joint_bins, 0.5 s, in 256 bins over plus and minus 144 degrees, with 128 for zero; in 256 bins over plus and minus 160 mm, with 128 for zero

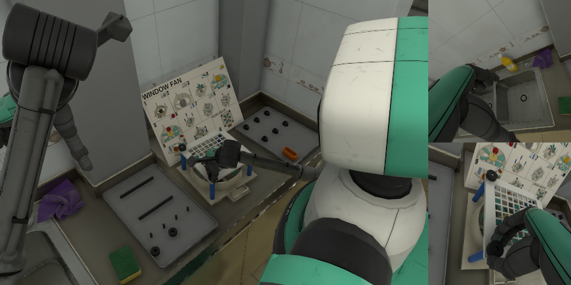R joints -4 22 -16 118 -14 -90 67, 404 -258 909, 2 3 -100, 68 -73 0, 20, tips 16 28 125, 24 63 125, 6 63 125, -10 42 57, -22 42 51. L joints 95 44 -46 110 73 -115 53, 423 173 1387, 0 0 -100, -100 0 0, 96, tips 15 12 123, 21 -106 124, 4 -106 125, -13 -107 122, -28 -104 102. Torso joints 393. Base. Camera 59 356 1719, 35 -64 -69, -87 -49 1

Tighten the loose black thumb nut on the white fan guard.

132 122 128 123 121 120 136 14 128 128 128 128 128 128 128 128 128 128 128 128 128 128 128 128 128 128 128 128 128 128 255 128 128 128 128 128 128 128 128 128 128 128 128 128 128 128 128 128 128 128
